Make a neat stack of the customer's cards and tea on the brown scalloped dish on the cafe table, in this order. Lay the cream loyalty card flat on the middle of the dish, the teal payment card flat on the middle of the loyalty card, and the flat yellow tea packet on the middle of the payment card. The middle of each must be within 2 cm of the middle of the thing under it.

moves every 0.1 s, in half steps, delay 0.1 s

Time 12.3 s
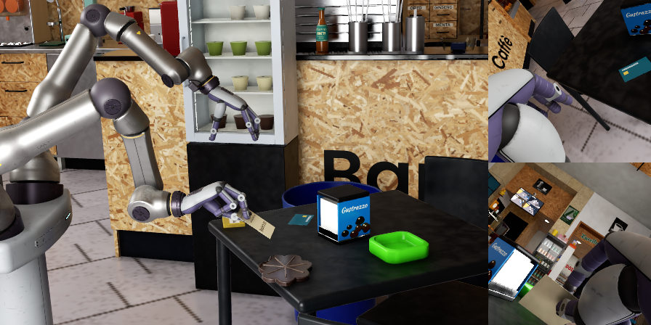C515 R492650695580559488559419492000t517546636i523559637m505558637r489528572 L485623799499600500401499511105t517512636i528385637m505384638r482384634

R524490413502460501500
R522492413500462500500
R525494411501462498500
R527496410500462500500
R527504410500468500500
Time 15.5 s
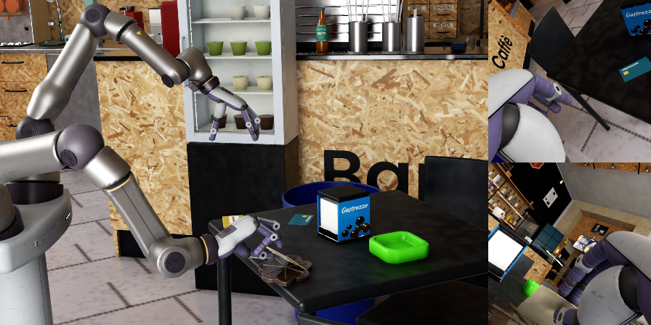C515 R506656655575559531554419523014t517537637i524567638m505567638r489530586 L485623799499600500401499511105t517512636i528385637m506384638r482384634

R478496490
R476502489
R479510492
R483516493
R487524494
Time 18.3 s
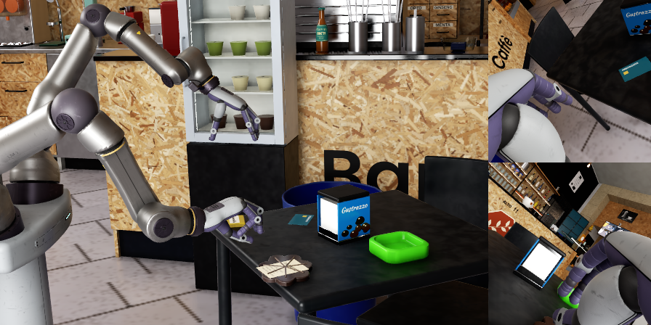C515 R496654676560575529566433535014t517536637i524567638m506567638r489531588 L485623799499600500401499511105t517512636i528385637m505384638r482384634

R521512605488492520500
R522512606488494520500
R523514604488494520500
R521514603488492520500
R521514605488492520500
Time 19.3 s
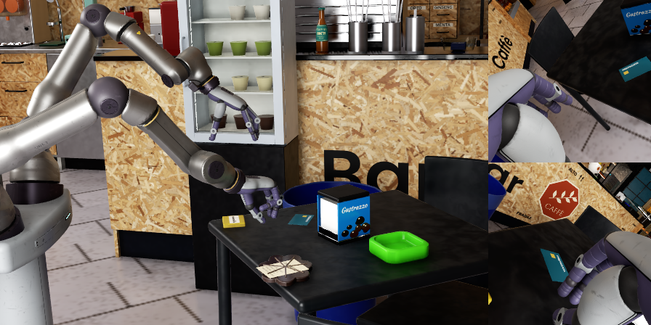C515 R506662731525595517578470555014t517536637i524567638m506567638r489531588 L485623799499600500401499510105t517512636i528385637m506384638r482384634

R510506544496498507500
R506504524497498503500
hold
hold
hold
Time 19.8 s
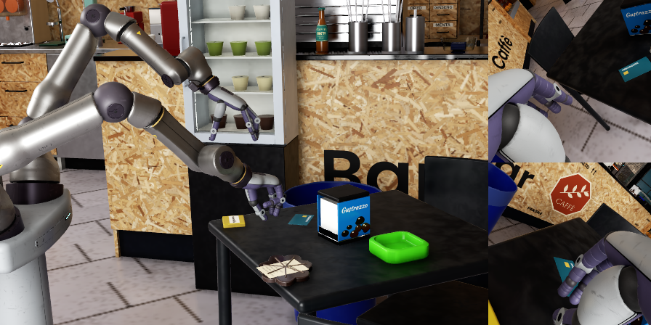C515 R507664738519597514578476558014t517536637i524567638m505567638r489531588 L485623799499600500401499511105t517512636i528385637m505384638r482384634

Rt504502500i500505501m500501500
Rt529513496i502523502m500514504r500503508
Rt550533483i506564490m500550505r499524535
Rt550551466i508574478m500582489r493583545
Rt525560453i507565467m500579477r490614518
Rt498550458i504533476m500555470r490603485
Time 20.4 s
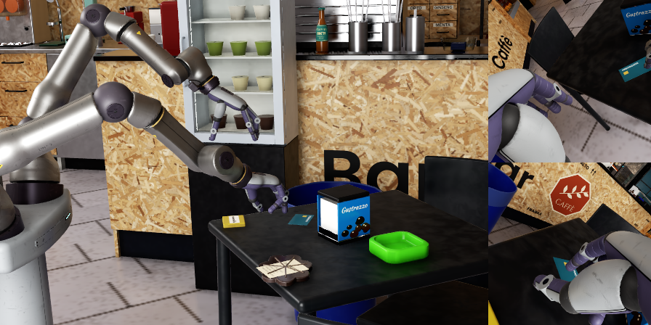C515 R507664738520597514578476558038t565564624i529623633m505613643r488555623 L485623799499600500401499511105t517512636i528385637m505384638r482384634

Rt489529475i502514486
Rt489513490i501506494m500511489
Rt493504498m500505494r499507493
R500512500t496502500m500503497
R501532502
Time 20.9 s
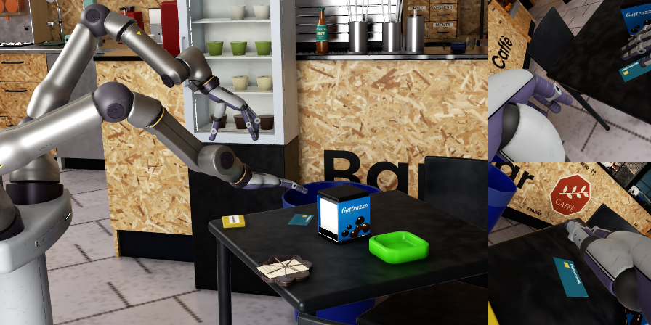C515 R507663738520597514578476558033t563614582i533658606m506669612r478658608 L485623799499600500401499511105t517512636i528385637m505384638r482384634

R503552503i500501499
R504564501i500500499
R502566499t501500500i500499500m500501499
R502560501i500499500m500499500
R502548501t501500500
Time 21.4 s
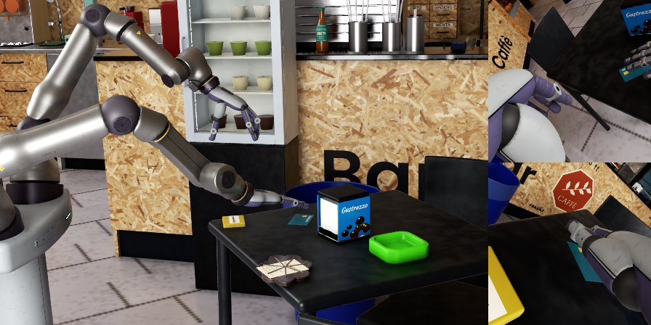C515 R508677739519597514578476558034t562614582i533659605m506670611r478660606 L485623799499600500401499511105t517512636i528385637m505384638r482384634

R502536501m500499500
R500526500i500500501
Rt501500500m500499502
Rt499501500i500501500m500499502
Ri500499501
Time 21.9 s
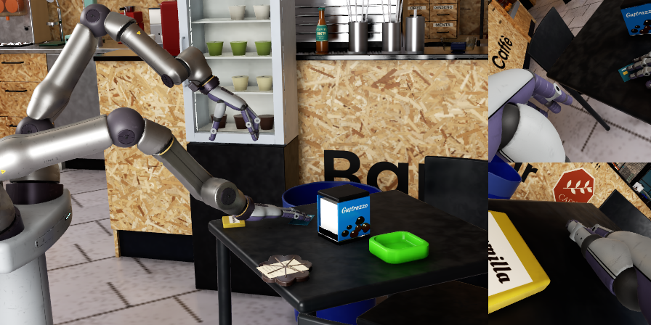C515 R508685739521597515578474558035t563614582i534659605m505672608r478661605 L485623799499600500401499511105t517512636i528385637m505384638r482384634

Rt501500500i500499501m500497504
R488506492499502504500t499500500
R472506482499508504500
R455508469499512504500t498501500i500499502m500496505
R444508462497514503500
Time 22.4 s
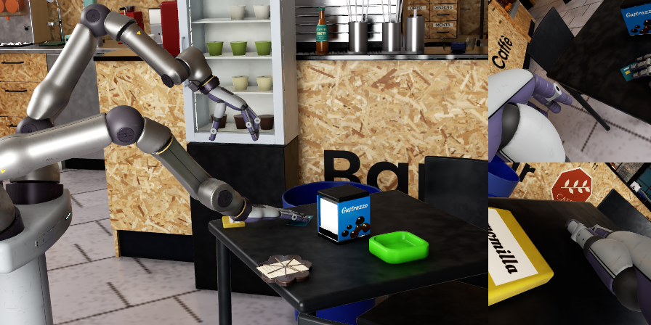C515 R506685737522596515579474555036t563614582i534660604m506672608r478661605 L485623799499600500401499511105t517512636i528385637m506384638r482384634

R441508459496514505500t499501500i500498502m500495506
R438506460498514506500t501500500
R439508458498516506500i500498502m500495507
R440508456498516506500r500499501
R440508456498516506500
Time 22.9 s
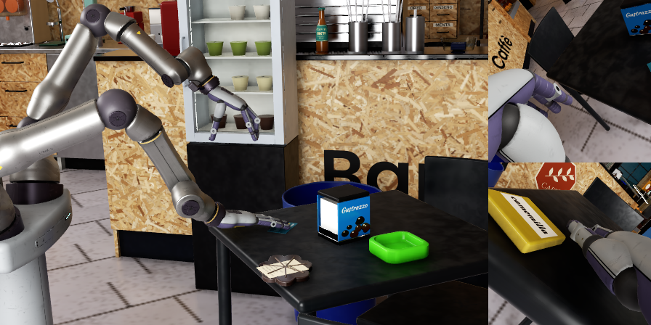C515 R491685727524596512586473544035t562614582i534659605m506672609r478661605 L485623799499600500401499511105t517512636i528385637m506384638r482384634

R439506458498516506500t499500500m500496505r500498502
R438508460496514507500m500495505
R439508458498514508500m500495506
R437508458498516506500m500496505
R439508458498516506500i500498502m500493507
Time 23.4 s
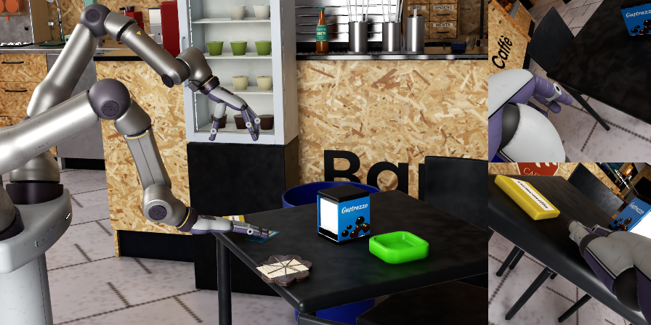C515 R476685716525596509591473532034t561614582i534659605m506671609r478661605 L485623799499600500401499511105t517512636i528385637m505384638r482384634

R446508462498514506500m500495506r500498502
R459508470500512506500
R472496482500508506500i500498503m500493507r500498502
R484474489i500499502
R494454490499496502500r500499501
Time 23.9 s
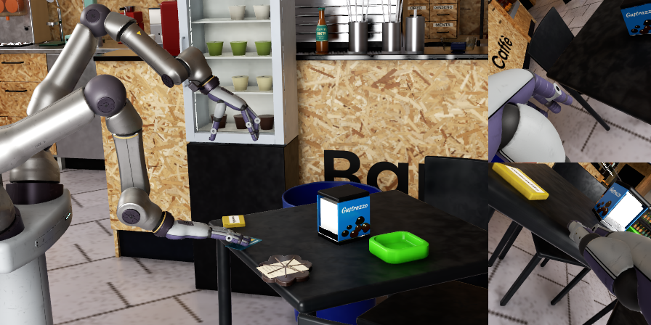C515 R464685707526596506594473522033t561614582i533658606m506670611r478660606 L485623799499600500401499511105t517512636i528385637m506384638r482384634

R499444481502484492500i500501498m500500501r500501499
R499448473506478485500i500501498m500504496
R499458473507478483500m500504496r500502499
R500468479506482485500m500504496
R500476484505486489500
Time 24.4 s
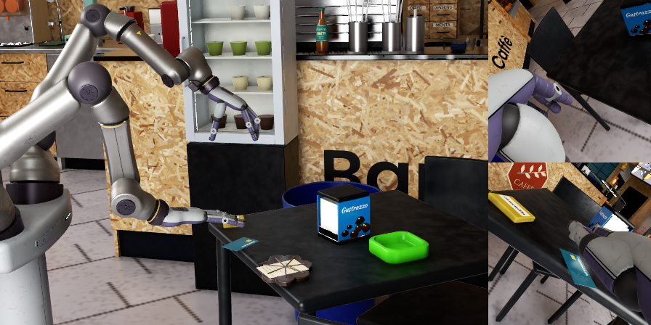C515 R464672702533594512588465533032t561614582i533658606m506668613r478660606 L485623799499600500401499511105t517512636i528385637m505384638r482384634

R499486489504492495500
Rr500501499
Rm500501499
hold
hold
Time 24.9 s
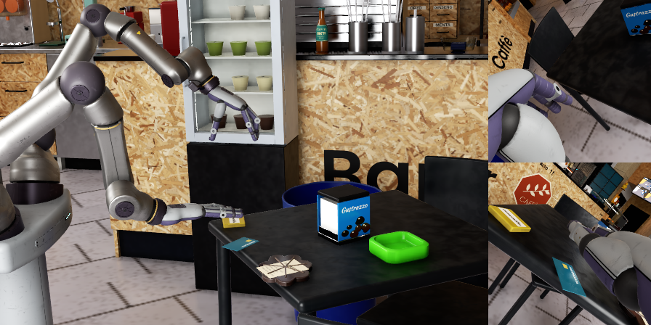C515 R464668700537591517583459538034t561614582i533658605m505671610r478661605 L485623799499600500401499511105t517512636i528385637m505384638r482384634

Rt503498501i500499502
Rt520480513i499491511m500494507r501494507
Rt523448533i497474524m500479518r505452529
Rt501417549i496463527m500462525r510397518
Rt454401545i497472519m500452521r510385483
Rt440420525i498480510m500465511r507416456
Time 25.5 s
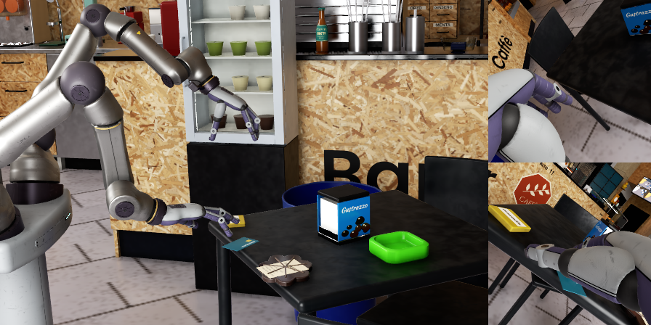C515 R464668700537591517583460538066t580554621i530629631m506644632r485590635 L485623799499600500401499511105t517512636i528385637m505384638r482384634

Rt452453507i499490504m500480503
Rt478478497m500494500
Rt488491498r500497493
R502500499501498496500t492505500i499492501m500494500r500499497
R505498497505492491500t495511501i499487501m500489500
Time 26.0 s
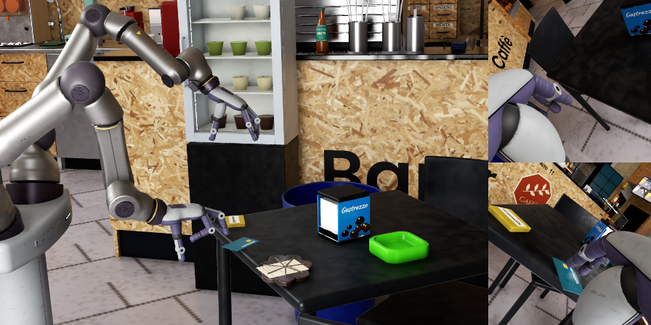C515 R464668700537591517583459538106t520488636i528615637m505616638r489531589 L485623799499600500401499511105t517512636i528385637m505384638r482384634

R510498494510486488500t498513501i499486501m500488500
R515496492515482483500i499488500m500488500
R517496490516480480500i499489500m500488500
R517496490517478478500i499490500m500488500
R517498490517478478500t500502498i499489500m500488500
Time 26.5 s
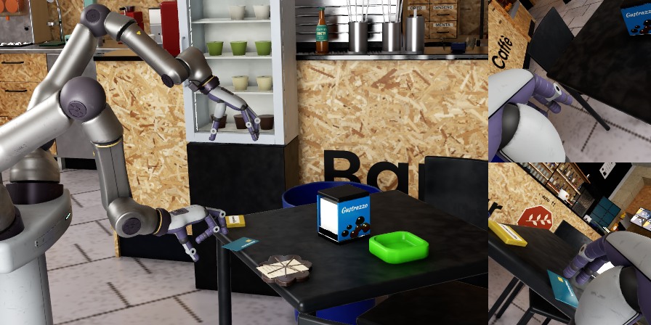C515 R468667699546583532570444544077t517503638i526595638m506598638r489531588 L485623799499600500401499511105t517512636i528385637m506384638r482384634

R519498491519478478500t500508499i499489500m500488500
R519500491519478478500t500510500i499489500m500488500
R519502491517478478500t500511500i499489500m500488500
R520508495516480480500t500511500i499494500m500495500
R520518502513484485500t500511500i500496500m500495500
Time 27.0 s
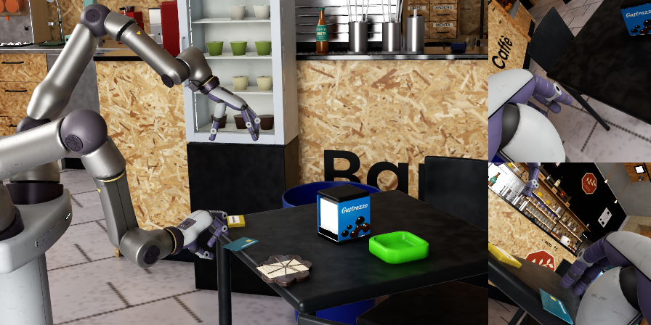C515 R474666697553565554547424546049t517513637i525578638m506579638r489531588 L485623799499600500401499511105t517512636i528385637m505384638r482384634

R517528505509490490500t500511500
R512530510t500502499i500497499m500496499
R508524508t501513497i499492498m500491497r500499496
R503512505501500498500t500503500i500500499m500500499r500500499
Rt500507499i500498499m500498499r500500499
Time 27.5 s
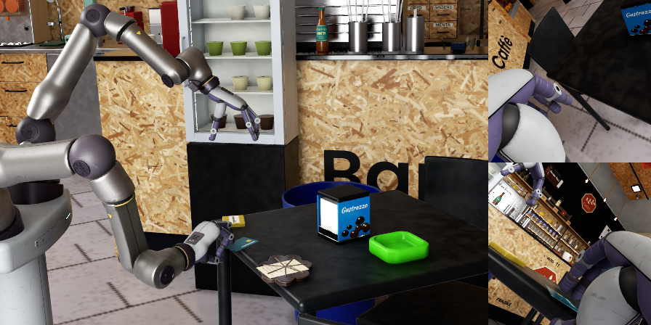C515 R478672699553559561539419544028t517527636i524572637m505572636r489530587 L485623799499600500401499511105t517512636i528385637m506384638r482384634

Rt501514497i500495499m500495499r500499496
Rt499499501i500503501m500503501r500500502
R507500506
R519500520m500506502
R525500530
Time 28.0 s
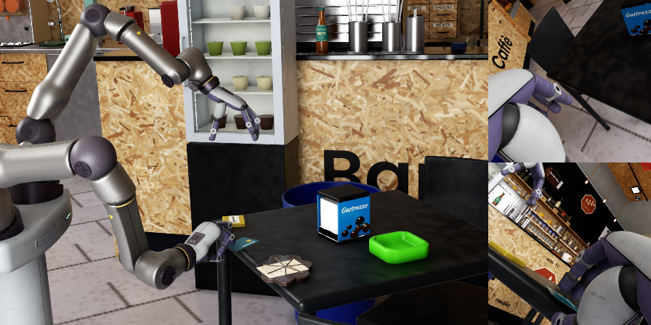C515 R479672700553558561538419544029t516530637i525575638m506575637r489530588 L485623799499600500401499511105t517512636i528385637m505384638r482384634

R524500532
R519494522t500507500i500495500m500495500
R508482508t500507500
R501476498i500495500m500495500
R497482497t500505500i500495500m500495500
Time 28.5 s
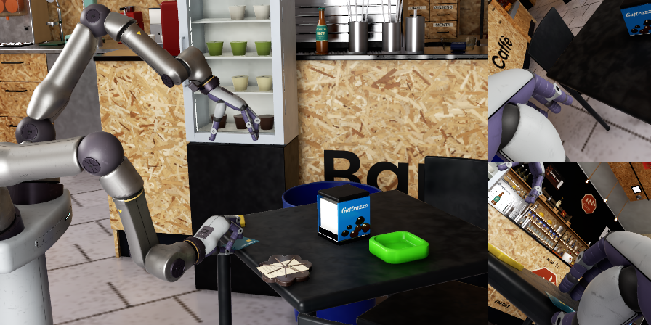C515 R483670706553559561538419544022t516533637i524572638m505572638r489530588 L485623799499600500401499511105t517512636i528385637m506384638r482384634

R497488497t500505500i500495500m500495500
R499490498i500495500m500495500
R499490498t500505500i500495500m500495500
R499492498t500505500i500495500m500495500
R499492498t500505500i500495500m500495500
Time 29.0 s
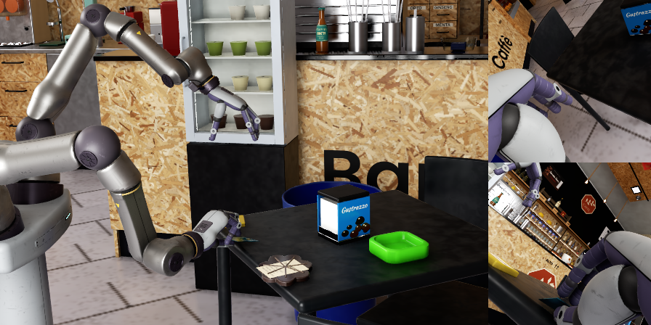C515 R483667705553559561538419544008t516540637i524565638m506564638r489530588 L485623799499600500401499511105t517512636i528385637m505384638r482384634

R498492499t500505500i499495500m500495500
R500492500t500505500i499495500m500495500
Rt500501500i500498500m500499500
Rt501506498i500498499m500498499r500500498
Rt501511495i500496497m500496497r500498495
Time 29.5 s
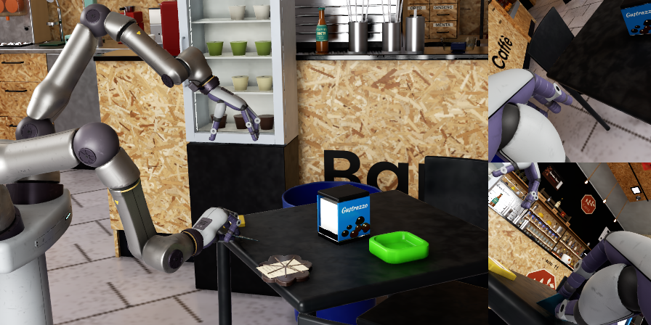C515 R483665705553559561538419544000t516544638i523560638m505560638r489530588 L485623799499600500401499511105t517512636i528385637m505384638r482384634

Rt501514494i500494497m500494496
Rt501512495r500499495
Rt501512496i499493498m500494497r500499495
R505488505r500499495
R512466516r500499495
